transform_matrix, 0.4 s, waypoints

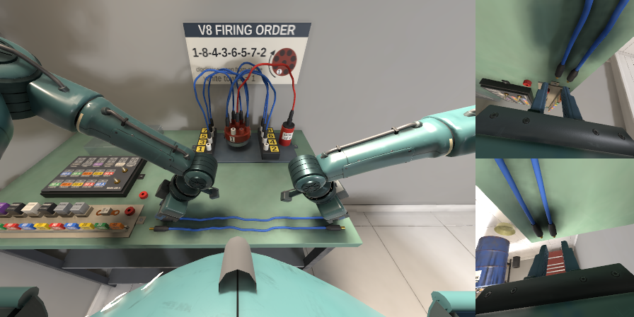R 336 -274 57, 3 -65 -76, 100 6 0, 27. L 338 209 56, 1 64 -77, -100 1 -1, 27. Base. Head 0 43. Camera 112 0 460, 73 0 -68, 0 -100 0
right matrix: -0.046 0.998 0.034 0.336 0.762 0.058 -0.645 -0.274 -0.646 -0.004 -0.763 0.057; gripper: 0.027
left matrix: 0.001 -1.000 0.010 0.338 -0.766 0.005 0.643 0.209 -0.643 -0.008 -0.766 0.056; gripper: 0.027
base: 0.000 0.000 0.000
head: -0.001 0.751

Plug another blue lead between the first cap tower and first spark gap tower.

right matrix: -0.004 1.000 0.001 0.342 0.765 0.004 -0.644 -0.276 -0.644 -0.002 -0.765 0.015
left matrix: 0.000 -1.000 0.003 0.339 -0.767 0.002 0.642 0.206 -0.642 -0.002 -0.767 0.016
